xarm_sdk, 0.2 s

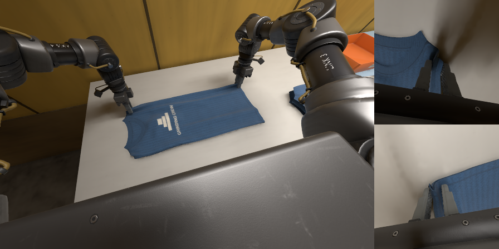R 592 -457 825, -17 0 -98, -98 0 17, 20. L 571 166 826, -17 0 -99, 99 0 -17, 20. Base. Head -15 60. Camera 114 -17 1349, 48 -13 -87, -26 -97 0
right.set_servo_cartesian([591.7, -456.5, 825.4, 169.9, 0.1, -90.1])
right.set_gripper_position(155)
left.set_servo_cartesian([571.0, 166.4, 825.7, -170.1, -0.1, 89.9])
left.set_gripper_position(154)
base.move(0.0, 0.0, 0.0)
head.move(-15.0, 60.1)

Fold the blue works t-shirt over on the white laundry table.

right.set_servo_cartesian([595.8, -456.7, 826.1, 170.9, -0.2, -90.1])
right.set_gripper_position(255)
left.set_servo_cartesian([574.2, 166.5, 826.5, -171.1, 0.2, 89.9])
left.set_gripper_position(255)
